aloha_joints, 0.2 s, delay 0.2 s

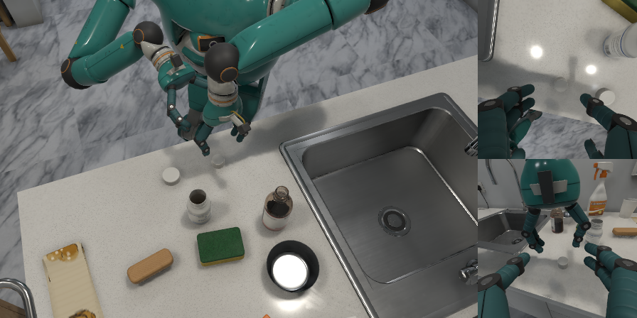R joints 78 27 -41 134 32 -72 127, 414 148 114, 45 83 -33, 88 -48 0, 84, tips 0 -51 146, 12 49 147, -12 49 147. L joints -9 147 43 109 -50 68 17, 449 212 84, 6 0 -100, 86 -51 5, 70, tips 0 44 145, 12 -43 147, -12 -43 147. Torso joints 395. Camera 905 431 809, -50 -19 -84, -40 92 3
[-0.160, 2.567, 0.748, 1.895, -0.879, 1.189, 0.291, 0.55, 0.000, 0.044, 0.145, 0.012, -0.043, 0.147, -0.012, -0.043, 0.147, 1.366, 0.464, -0.720, 2.333, 0.566, -1.253, 2.215, 0.66, 0.000, -0.051, 0.146, 0.012, 0.049, 0.147, -0.012, 0.049, 0.147, 0.395]

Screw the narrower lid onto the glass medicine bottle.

[-0.352, 2.561, 0.930, 1.796, -0.910, 1.292, 0.475, 0.56, 0.000, 0.044, 0.145, 0.012, -0.043, 0.147, -0.012, -0.043, 0.147, 1.356, 0.457, -0.731, 2.327, 0.545, -1.244, 2.215, 0.67, 0.000, -0.052, 0.146, 0.012, 0.050, 0.147, -0.012, 0.050, 0.147, 0.396]
